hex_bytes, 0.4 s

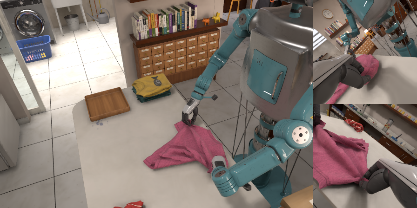R 123 874 950, 8 99 -13, -87 0 -48, 0, tips 16 43 122, 17 57 125, 4 52 123. L 197 867 632, 1 96 29, -2 29 -96, 0, tips 19 -46 122, 18 -58 126, 4 -50 122. Base. Camera 899, -4 61 79, 100 7 0

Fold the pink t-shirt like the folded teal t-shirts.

800800800800800800FFF8008008008008008008008008007F980E7FD7827F58079627C7A4388681162F85C7FF6CD82B800800800
